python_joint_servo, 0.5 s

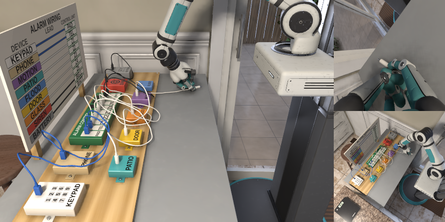R joints 18 49 106 -30 58 16, 393 -218 854, -56 -26 -79, 83 -26 -50, 18, tips 0 32 87, 8 -3 144, -6 -10 126, -5 7 144, 18 4 103. Torso joints 734. Base. Camera 459 944 1377, 4 -87 -49, -100 -4 -1
arm.servo_j([0.314, 0.854, 1.855, -0.515, 1.016, 0.277])
arm.gripper.move(0.018)
arm.move_thumb(0.000, 0.032, 0.087)
arm.move_index(0.008, -0.003, 0.144)
arm.move_middle(-0.006, -0.010, 0.126)
arm.move_ring(-0.005, 0.007, 0.144)
arm.move_little(0.018, 0.004, 0.103)
torso.move(0.734)
base.move(0.000, 0.000, 0.000)

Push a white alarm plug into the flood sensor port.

arm.gripper.move(0.022)
arm.move_thumb(0.000, 0.028, 0.100)
arm.move_index(-0.006, 0.003, 0.134)
arm.move_middle(-0.012, -0.018, 0.111)
arm.move_ring(0.005, -0.005, 0.134)
arm.move_little(0.020, 0.006, 0.093)
